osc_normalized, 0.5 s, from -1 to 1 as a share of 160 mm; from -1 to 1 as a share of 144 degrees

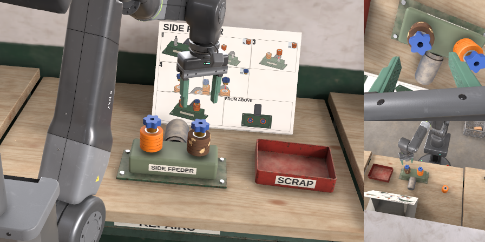R 519 -193 216, -1 0 -100, -48 88 1, 68. Base. Camera -588 -251 833, 85 7 -52, 12 -99 6

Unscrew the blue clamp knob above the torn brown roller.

[0.010, -0.001, -0.069, -0.002, -0.002, -0.116, -0.23, 0.000, 0.000, 0.000]
